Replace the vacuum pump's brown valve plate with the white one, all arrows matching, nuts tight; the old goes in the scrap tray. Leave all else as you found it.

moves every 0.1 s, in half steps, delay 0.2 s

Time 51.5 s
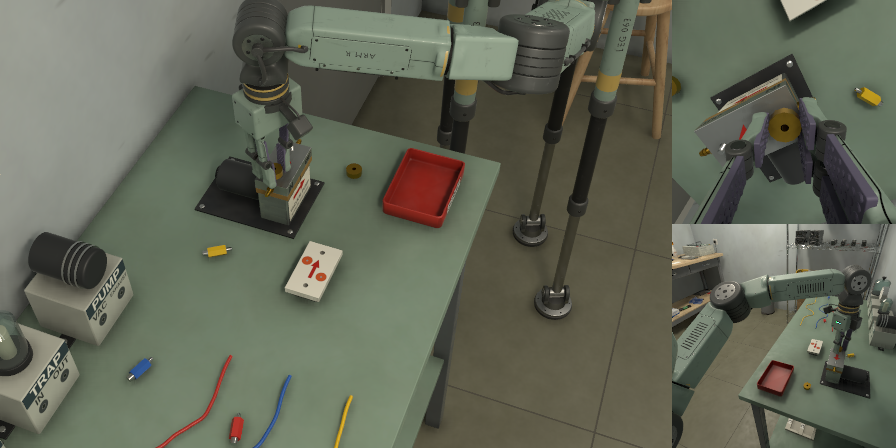C549 R474734489500600500433500426024e563687493

R500500500500566500500
R500500500500604500500
R500500500500620500500
R499500498500624500500
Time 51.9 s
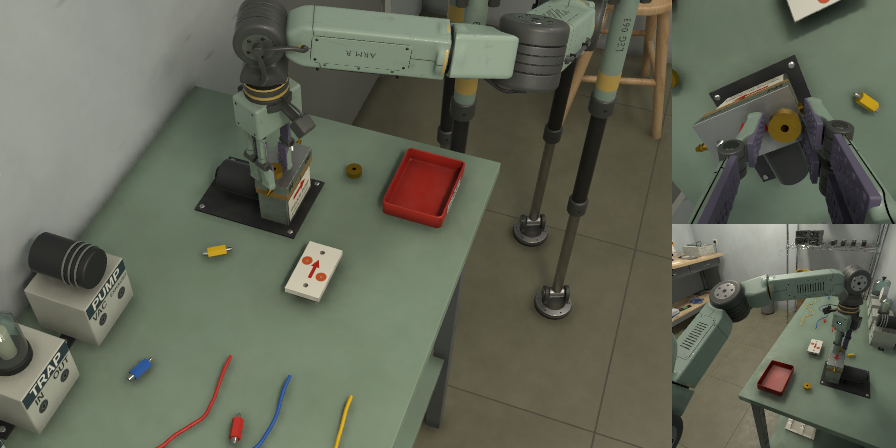C549 R474734489500600500423500437033e564686494

R500500500500624500500
R500500500500624500500
R500502500500626500500
R500502500500624500500
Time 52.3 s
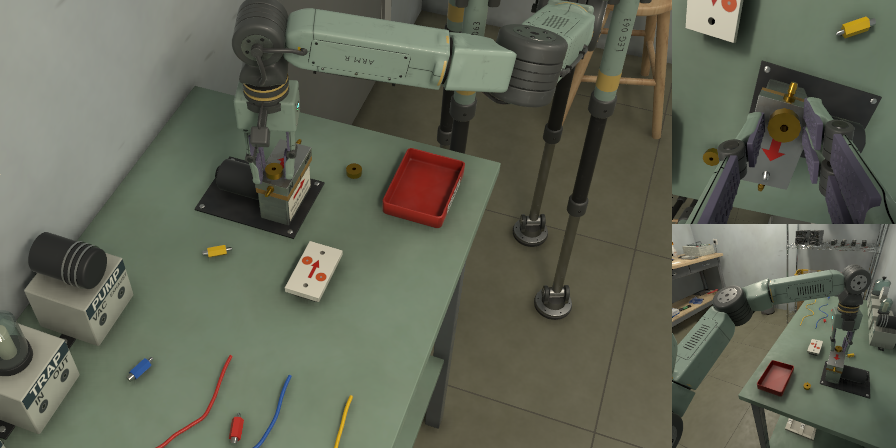C549 R474734489500600500402500521033e563690492

R500500500500626500500
R500500500500622500500
R500500500500624500500
R498500501500626500500
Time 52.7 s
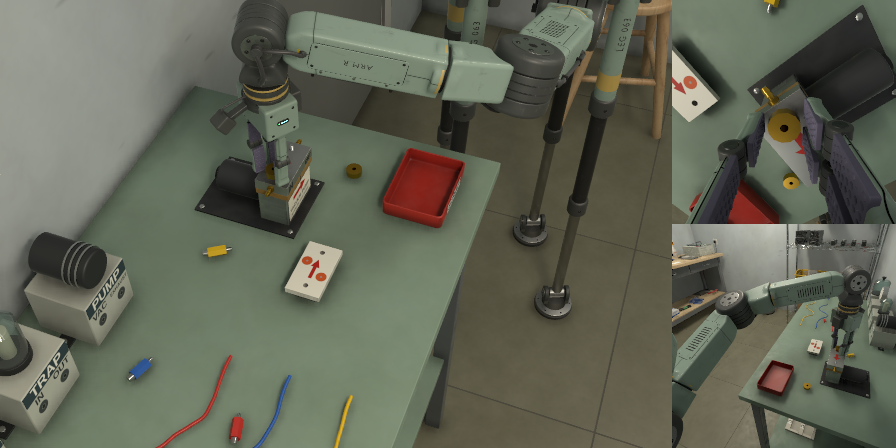C549 R474734488500600500455500589033e562694491

R498500501500622500500
R499500498500624500500
R500500500500624500500e502502499
R500500500500622500500
